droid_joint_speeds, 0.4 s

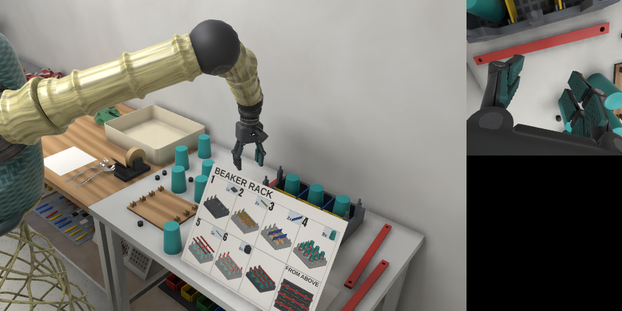R joints 116 31 37 94 -66 -53 -29, 802 -227 139, 1 -1 -100, -96 29 -1, 67. Torso joints 774. Camera -37 -1252 926, 52 69 -50, 81 -59 2

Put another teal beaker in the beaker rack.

[0.03, -0.25, 0.01, 0.26, -0.07, 0.17, 0.46, 0.40, 0.002]
